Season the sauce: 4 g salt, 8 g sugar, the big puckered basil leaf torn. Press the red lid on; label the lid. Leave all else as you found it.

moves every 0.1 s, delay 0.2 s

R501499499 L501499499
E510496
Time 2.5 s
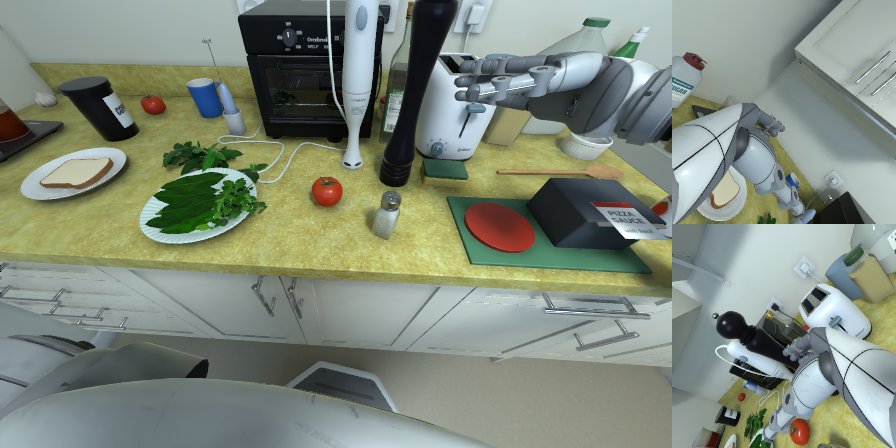C550 R541526331405510531532519593104t509490633i525612635m507613635r489613631e639576272 L360511320556506582582511443104t509510633i525388635m506387635r489387631e354595243 E512550

E534488
E568475
E600464
E621456
E623455
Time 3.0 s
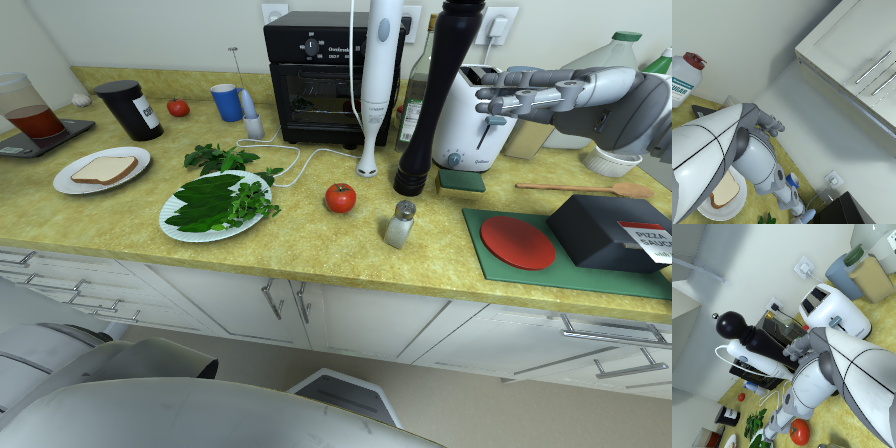C547 R556527323411511545546519587104t509490633i525612635m507613635r489613631e644577249 L376512340568506573572511431104t509510633i525388635m506387635r489387631e357596264 E521547

E608461
E576472
hold
hold
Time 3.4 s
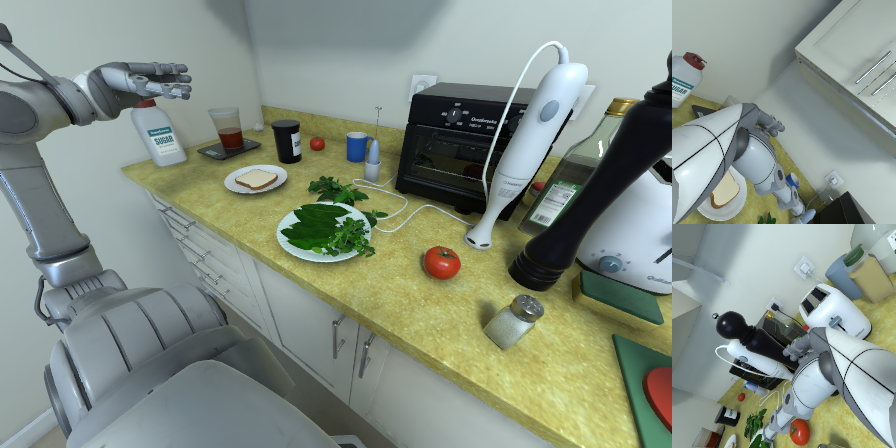C536 R591530283443511581582519555104t509490633i525612635m507613635r489613631e635580177 L440516383594506532531511406104t509510633i525388635m506387635r489387631e389600325 E549536

hold
hold
hold
hold
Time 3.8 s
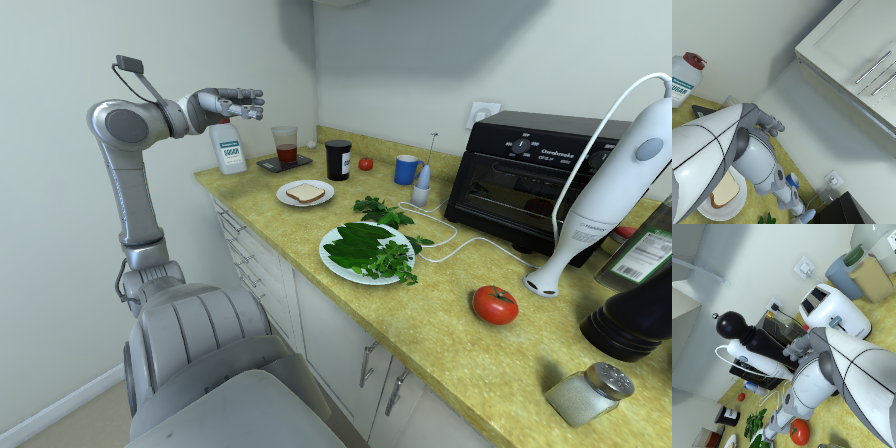C534 R596531273451511587587519546104t509490633i525612635m507613635r489613631e629581163 L456516388597506523522511403104t509510633i525388635m506387635r489387631e399600335 E554534

hold
R499498498 L499498498
R499495498e500497500 L499495498e500496500
R500491498e500492500 L500490498e500491500
R500487499e499488500 L500485498e501487500
R500483499e499484500 L500482498e501483500
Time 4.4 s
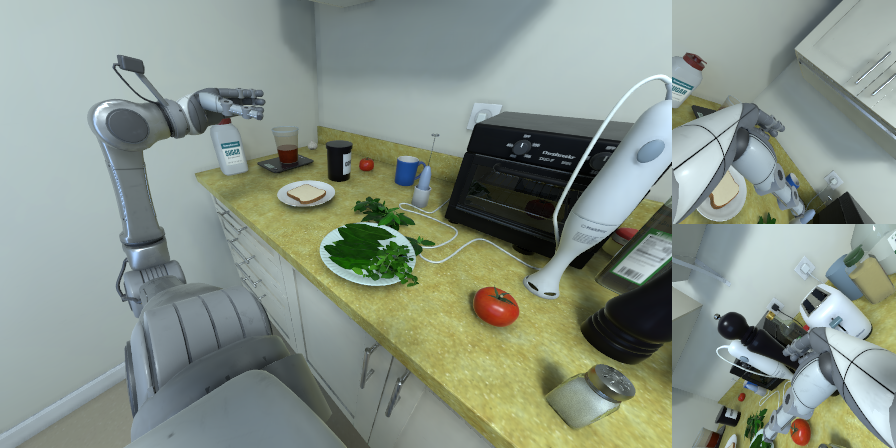C534 R596531273451511587587519546104t509490633i525612635m507613635r489613631e629581163 L456516388597506522522511403104t509510633i525388635m506387635r489387631e399600335 E554534

R499478498e500479500 L499478498e500479500
R499475498e501476500 L499475499e499476501
R500471498e502473502 L500471499e498472503
R500474499e501476501 L500473498e499475502
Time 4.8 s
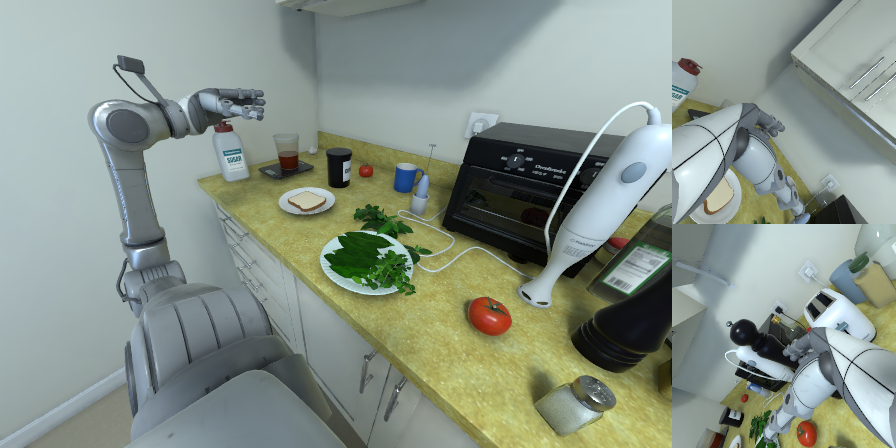C534 R596531273451511587587519546104t509490633i525612635m507613635r489613631e629580163 L456516388597506522522511403104t509510633i525388635m506387635r489387631e399600335 E554534

R500476498e500478500 L500475498e500477501
R499478498e499479500 L499477498e500479500
R499477498e500479500 L500477498e500478500
R500477499e500478500 L500477498e500478500
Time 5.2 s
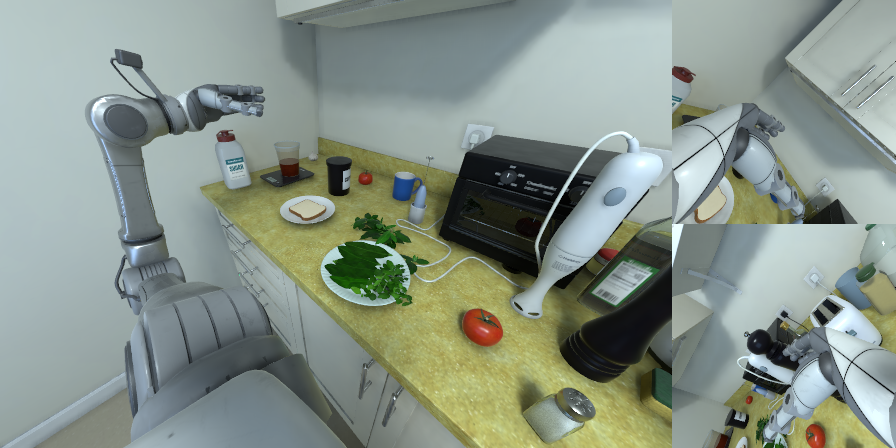C534 R596530273451511587587519546104t509490633i525612635m507613635r489613631e629579164 L456514388597506522522511403104t509510633i525388635m506387635r489387631e398599336 E554534

R500476498e500478500 L500476498e500477500
R500477498e500478500 L499476498e500477500
R499478498e500479500 L499477498e500478500
R499479498e500479500 L500478498e501479500
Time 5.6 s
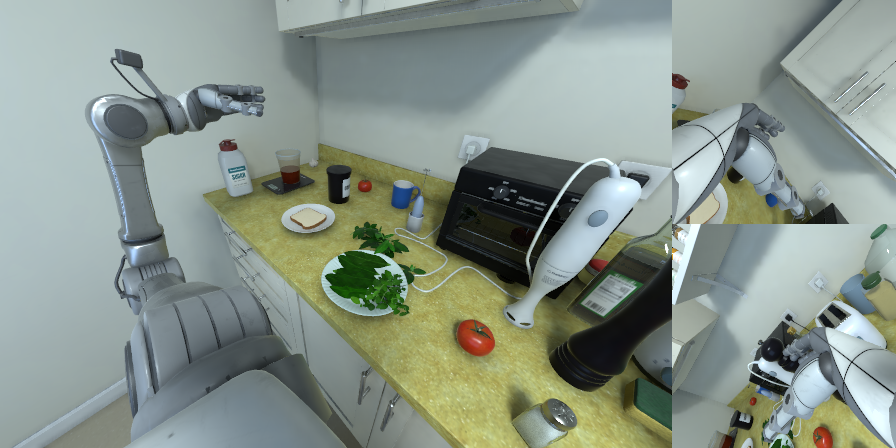C534 R596529273451511587587519546104t509490633i525612635m507613635r489613631e629579164 L456514388597506522522511403104t509510633i525388635m506387635r489387631e398599336 E554534

R500477498e500479500 L500477498e500478500
R500477498e500479500 L500477498e500478500
R500479499e500480500 L499478498e501479500
R499478499e500479500 L499478498e501479500
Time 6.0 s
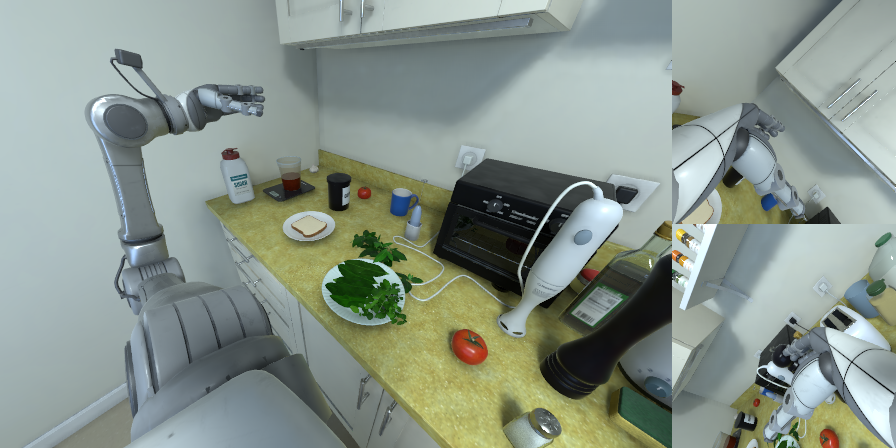C534 R596529273451511587587519546104t509490633i525612635m507613635r489613631e629579164 L456514388597506522522511403104t509510633i525388635m506387635r489387631e398599336 E554534

R500476498e500477500 L500476499e500477500
R500476498e500477500 L500475498e500476500
R500477498e500478500 L500476498e500477500
R499477498e500478500 L500476498e500478500
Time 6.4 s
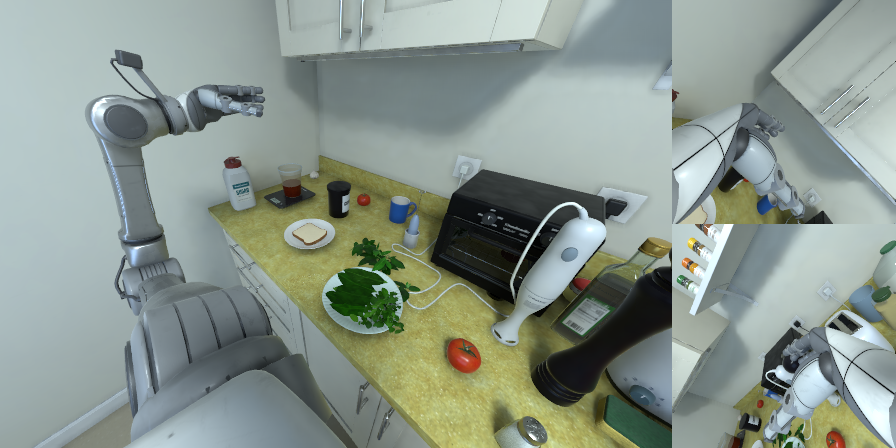C534 R596530273452511587587519546104t509490633i525612635m507613635r489613631e629579164 L456515388597506522522511403104t509510633i525388635m506387635r489387631e398599336 E554534

R499478498e500479500 L500477498e501479500
R500477498e500478500 L499476498e501478500
R500475498e500477500 L499475498e500477500
R500475498e500476500 L499475498e500476500
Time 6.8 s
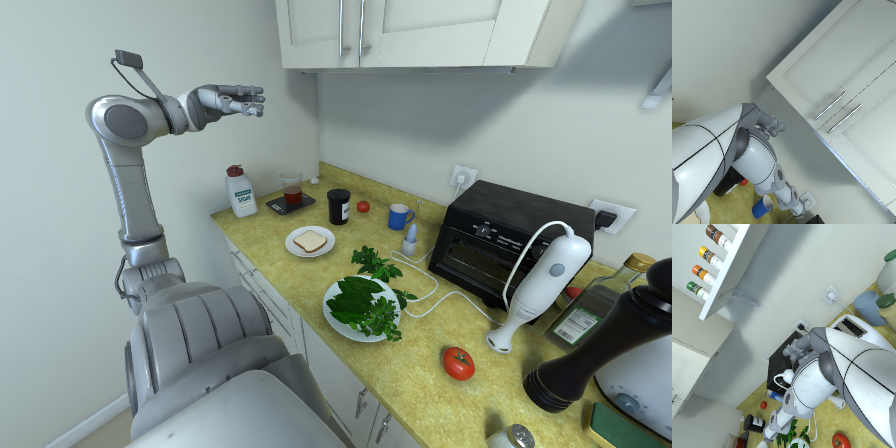C534 R596530273451511587587519546104t509490633i525612635m507613635r489613631e629580164 L456515388597506522522511403104t509510633i525388635m506387635r489387631e398599336 E554534

R499475498e500476500 L500475498e500476500
R499476498e500477500 L500476498e500477500
R500478498e500479500 L500477498e500479500
R500482498e499483499 L500481498e501482499
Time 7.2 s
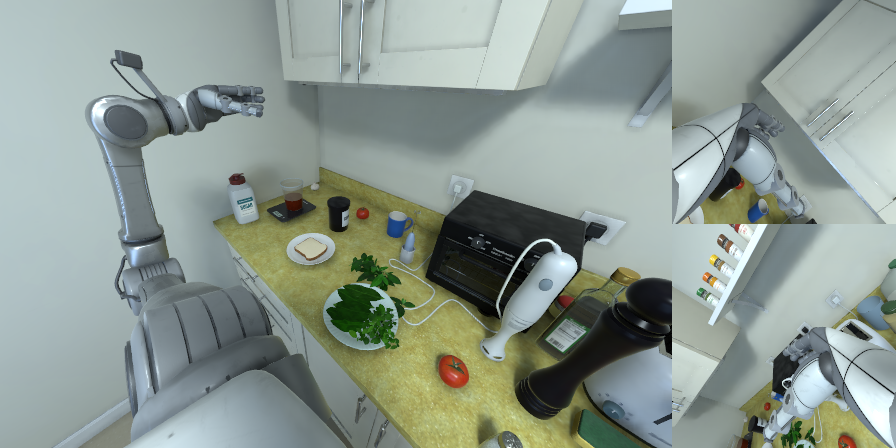C534 R596530273451511587587519546104t509490633i525612635m507613635r489613631e629579164 L456515388597506522522511403104t509510633i525388635m506387635r489387631e398599335 E554534

R500486498e498486498 L500485498e502486498
R500490498e498491499 L499490498e501491498
R500494498e500496500 L499494498
hold
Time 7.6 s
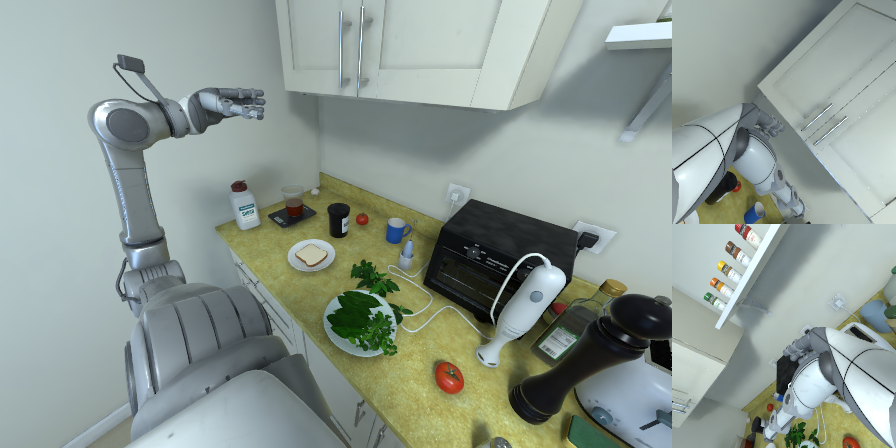C534 R596532273451511587587519546104t509490633i525612635m507613635r489613631e629581163 L456517388597506523522511403104t509510633i525388635m506387635r489387631e399601335 E554534

hold
hold
R499499498
hold
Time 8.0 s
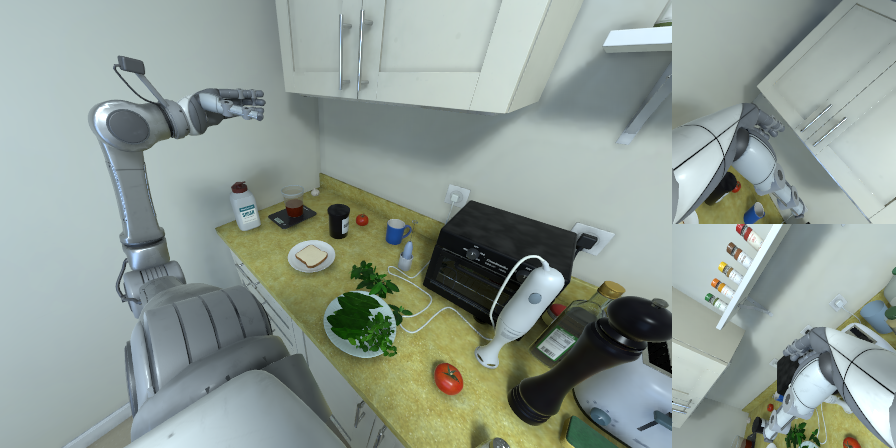C534 R596531273451511587587519546104t509490633i525612635m507613635r489613631e629581163 L456516388597506523522511403104t509510633i525388635m506387635r489387631e398600335 E554534

B498503501
B494511503
B488521506
B482532509
B476540512
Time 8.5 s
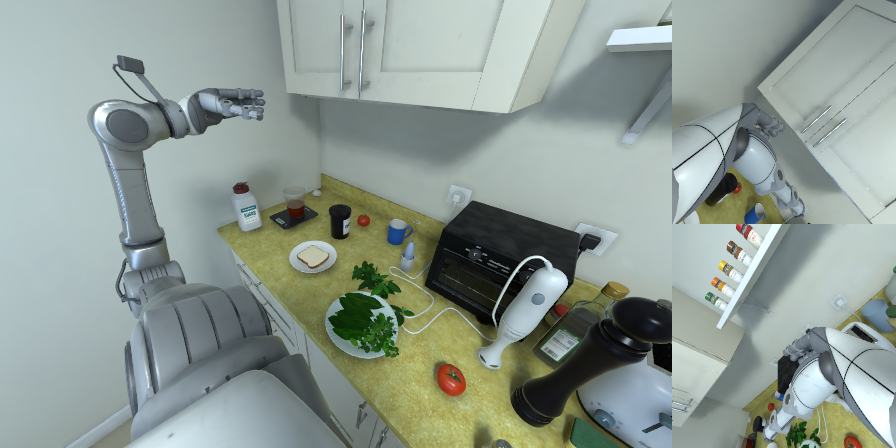C534 R596532273451510587587519546104t509490633i525612635m507613635r489613631e627581164 L456515388597507523522512403104t509510633i525388635m506387635r489387631e396600336 E554534

B471548514
B468553516
B466558517
B465560517
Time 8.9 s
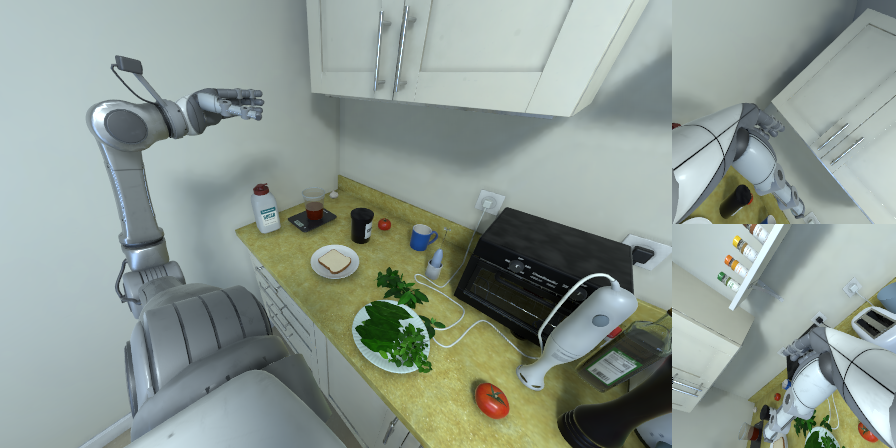C534 R596531273451511587587519546104t509490633i525612635m507613635r489613631e628581163 L456516387597506523522511403104t509510633i525388635m506387635r489387631e398600335 E554534

B464560517
B465558517
B467555517
B471550515
